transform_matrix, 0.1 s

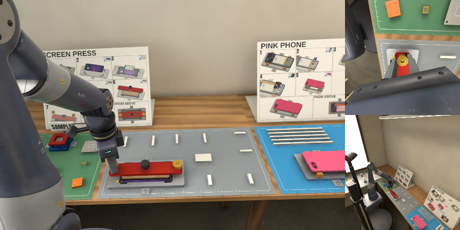R 324 -105 53, -1 0 -100, 99 13 -1, 29. Base. Camera -196 -207 596, 79 -13 -60, -20 -98 -4
matrix: -0.127 0.992 -0.005 0.324 0.992 0.127 -0.001 -0.105 0.000 -0.005 -1.000 0.053; gripper: 0.029
base: 0.000 0.000 0.000

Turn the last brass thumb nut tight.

matrix: 0.351 0.936 -0.009 0.325 0.936 -0.351 -0.002 -0.105 -0.005 -0.007 -1.000 0.052; gripper: 0.023
